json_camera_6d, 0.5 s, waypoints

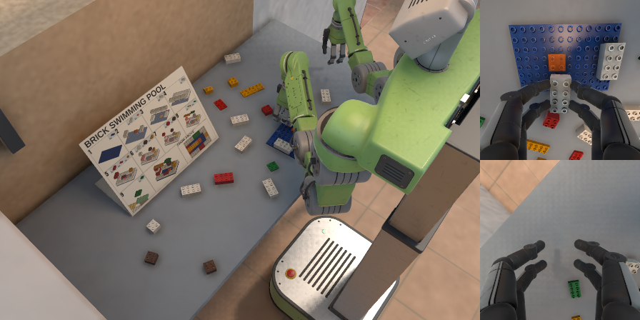R 369 -419 1719, 0 57 82, 18 81 -56, 45, tips 18 -31 147, 18 30 147, -18 31 147, -18 -31 147. L 169 -156 1555, -1 58 82, -60 65 -47, 26, tips 18 21 146, 18 -21 146, -18 -21 146, -18 21 146. Base. Camera 1249, 0 -57 -82
{"right": {"position": [0.369, -0.419, 1.719], "rotation": [0.983, -0.152, 0.105, 0.185, 0.809, -0.557], "gripper": 0.045, "thumb": [0.018, -0.031, 0.147], "index": [0.018, 0.030, 0.147], "middle": [-0.018, 0.031, 0.147], "ring": [-0.018, -0.031, 0.147]}, "left": {"position": [0.169, -0.156, 1.555], "rotation": [0.803, 0.491, -0.337, -0.596, 0.653, -0.467], "gripper": 0.026, "thumb": [0.018, 0.021, 0.146], "index": [0.018, -0.021, 0.146], "middle": [-0.018, -0.021, 0.146], "ring": [-0.018, 0.021, 0.146]}, "base": [0.000, 0.000, 0.000]}

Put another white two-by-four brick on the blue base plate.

{"right": {"position": [0.369, -0.419, 1.719], "rotation": [0.983, -0.151, 0.105, 0.184, 0.810, -0.557], "gripper": 0.045, "thumb": [0.018, -0.030, 0.146], "index": [0.018, 0.031, 0.147], "middle": [-0.018, 0.031, 0.147], "ring": [-0.018, -0.031, 0.147]}, "left": {"position": [0.245, -0.170, 1.586], "rotation": [0.831, 0.462, -0.310, -0.556, 0.684, -0.473], "gripper": 0.012, "thumb": [0.018, 0.008, 0.141], "index": [0.018, -0.001, 0.138], "middle": [-0.018, -0.002, 0.139], "ring": [-0.018, 0.002, 0.139]}, "base": [0.000, 0.000, 0.000]}
